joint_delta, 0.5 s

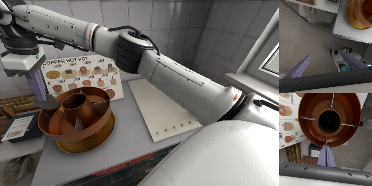R joints 100 -1 -76 44 -87 94 -22, 589 37 1103, 8 22 -97, -94 35 0, 2. L joints -12 125 35 121 -52 87 -135, 331 290 1129, 0 0 -100, 0 -100 0, 128. Torso joints 387. Base. Head -40 40. Camera 136 -54 1366, 59 -49 -64, -64 -77 0

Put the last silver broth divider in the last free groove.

R464519486541487468518501 B500500500
